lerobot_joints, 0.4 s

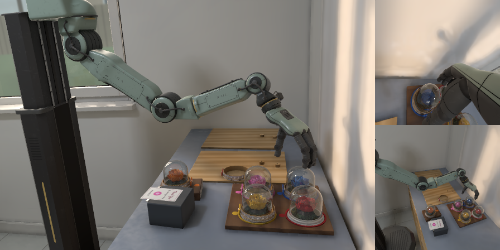R joints 7 48 62 -19 -77 31, 845 -144 140, 1 0 -100, 77 -64 1, 106, tips 20 -6 149, 27 119 150, 5 119 150, -16 119 145. Torso joints 640. Base. Camera 750 -1186 550, -22 94 -27, 97 21 -8
{"j1.pos": 7.0, "j2.pos": 47.8, "j3.pos": 61.8, "j4.pos": -19.4, "j5.pos": -77.5, "j6.pos": 31.5, "grip.pos": 92, "thumb_x.pos": 19.5, "thumb_y.pos": -6.4, "thumb_z.pos": 148.9, "index_x.pos": 27.4, "index_y.pos": 118.9, "index_z.pos": 149.9, "middle_x.pos": 4.8, "middle_y.pos": 118.8, "middle_z.pos": 149.9, "ring_x.pos": -16.1, "ring_y.pos": 119.3, "ring_z.pos": 145.4, "t1.pos": 640.2, "forward.pos": 0.0, "left.pos": 0.0, "turn_left.pos": 0.0}

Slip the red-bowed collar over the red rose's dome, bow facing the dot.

{"j1.pos": 3.5, "j2.pos": 36.8, "j3.pos": 83.6, "j4.pos": -19.8, "j5.pos": -88.8, "j6.pos": 29.4, "grip.pos": 92, "thumb_x.pos": 19.8, "thumb_y.pos": -5.8, "thumb_z.pos": 148.9, "index_x.pos": 27.4, "index_y.pos": 118.2, "index_z.pos": 150.0, "middle_x.pos": 4.8, "middle_y.pos": 118.5, "middle_z.pos": 149.9, "ring_x.pos": -16.0, "ring_y.pos": 118.5, "ring_z.pos": 145.3, "t1.pos": 640.1, "forward.pos": -0.1, "left.pos": 0.0, "turn_left.pos": 0.0}
